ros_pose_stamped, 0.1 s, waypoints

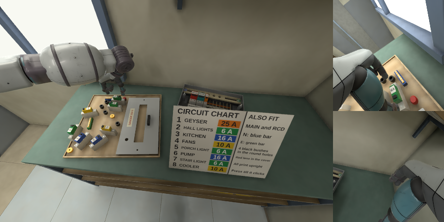R 470 -548 409, 0 0 -100, 87 -49 0, 119, tips 21 -14 152, 30 130 154, 6 130 155. L 724 330 109, 0 0 -100, -7 -100 0, 47, tips 21 -12 153, 21 -103 155, 9 -55 93. Base. Head 3 52. Camera 197 4 623, 62 3 -79, 5 -100 0
right_pose: {position: {x: 0.4701, y: -0.5475, z: 0.4093}, orientation: {x: -0.864, y: -0.503, z: -0.001, w: 0.000}}
right_gripper: {position: 0.1190}
right_thumb: {thumb_x: 0.0213, thumb_y: -0.0136, thumb_z: 0.1519}
right_index: {index_x: 0.0299, index_y: 0.1296, index_z: 0.1536}
right_middle: {middle_x: 0.0058, middle_y: 0.1303, middle_z: 0.1545}
left_pose: {position: {x: 0.7243, y: 0.3304, z: 0.1091}, orientation: {x: 0.999, y: -0.036, z: -0.001, w: 0.002}}
left_gripper: {position: 0.0467}
left_thumb: {thumb_x: 0.0211, thumb_y: -0.0119, thumb_z: 0.1527}
left_index: {index_x: 0.0213, index_y: -0.1034, index_z: 0.1547}
left_middle: {middle_x: 0.0089, middle_y: -0.0545, middle_z: 0.0927}
base: {forward: 0.0000, left: 0.0000, turn_left: 0.000}
head: {pan: 0.051, tilt: 0.903}

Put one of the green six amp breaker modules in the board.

right_pose: {position: {x: 0.4701, y: -0.5464, z: 0.4098}, orientation: {x: -0.864, y: -0.503, z: 0.000, w: -0.001}}
right_thumb: {thumb_x: 0.0212, thumb_y: -0.0135, thumb_z: 0.1519}
right_index: {index_x: 0.0300, index_y: 0.1295, index_z: 0.1536}
left_pose: {position: {x: 0.7243, y: 0.3304, z: 0.1071}, orientation: {x: 0.999, y: -0.043, z: 0.002, w: 0.001}}
left_gripper: {position: 0.0439}
left_thumb: {thumb_x: 0.0211, thumb_y: -0.0149, thumb_z: 0.1537}
left_index: {index_x: 0.0213, index_y: -0.1014, index_z: 0.1547}
left_middle: {middle_x: 0.0089, middle_y: -0.0547, middle_z: 0.0921}
base: {forward: 0.0000, left: 0.0004, turn_left: 0.000}
head: {pan: 0.041, tilt: 0.903}
